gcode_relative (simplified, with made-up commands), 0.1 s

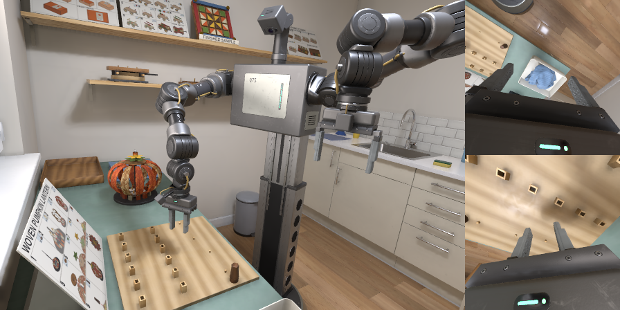R 532 -41 109, 0 0 -100, 31 -95 0, 44. L 433 428 443, 0 0 -100, 0 100 0, 110. Base. Camera 1066 606 598, -75 -61 -25, -64 76 7

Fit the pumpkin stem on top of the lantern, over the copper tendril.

T1 G91 G1 X0.6 Y0.5 Z-0.2
T2 G91 G1 X-0.3 Y0.5 Z0.1
M100 (base) 0.0 0.0 2.9
